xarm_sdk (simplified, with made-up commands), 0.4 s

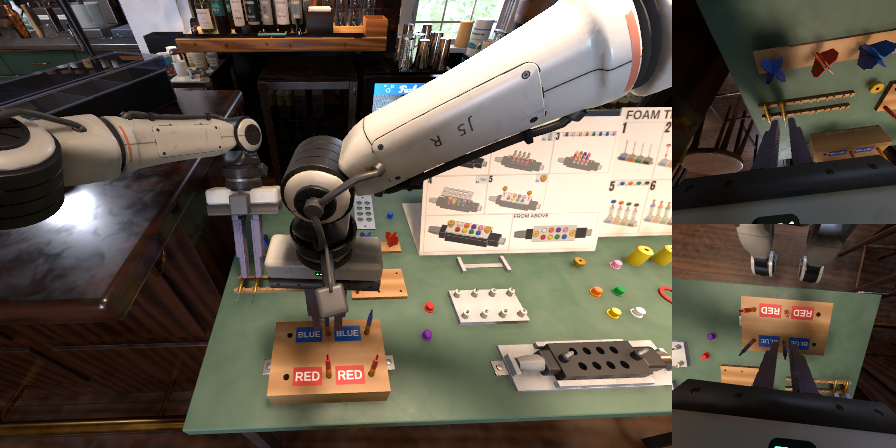R 355 18 952, 0 0 -100, 2 100 0, 20. L 483 176 903, -50 -3 -87, 6 -100 0, 17. Base. Camera 152 2 1351, 72 1 -69, 2 -100 0
right.set_servo_cartesian([355.0, 18.0, 952.3, -179.9, 0.0, 178.9])
right.set_gripper_position(135)
left.set_servo_cartesian([483.0, 175.6, 902.5, -180.0, 29.9, 3.2])
left.set_gripper_position(110)
base.move(0.0, 0.0, 0.0)

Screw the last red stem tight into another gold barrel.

right.set_servo_cartesian([356.2, 17.7, 991.0, -179.8, 0.1, 179.9])
left.set_servo_cartesian([482.8, 175.5, 902.5, -179.9, 29.8, 3.2])
